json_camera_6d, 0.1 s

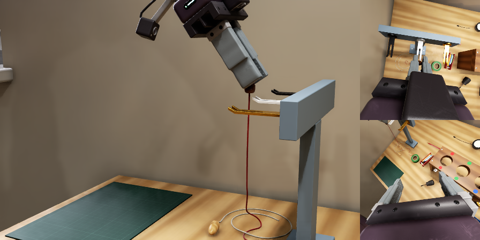R -171 -46 323, 60 65 46, 38 27 -88, 94. L 91 -58 586, 51 85 -12, -49 17 -86, 12. Base. Camera 1085, -1 -98 -19
{"right": {"position": [-0.171, -0.046, 0.323], "rotation": [0.702, -0.707, 0.085, 0.383, 0.274, -0.882], "gripper": 0.094}, "left": {"position": [0.091, -0.058, 0.586], "rotation": [0.707, -0.497, -0.503, -0.488, 0.172, -0.856], "gripper": 0.012}, "base": [0.000, 0.000, 0.000]}

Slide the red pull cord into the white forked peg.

{"right": {"position": [-0.171, -0.046, 0.323], "rotation": [0.702, -0.707, 0.085, 0.383, 0.274, -0.882], "gripper": 0.094}, "left": {"position": [0.102, -0.057, 0.581], "rotation": [0.707, -0.499, -0.502, -0.486, 0.172, -0.857], "gripper": 0.000}, "base": [0.000, 0.000, -0.001]}
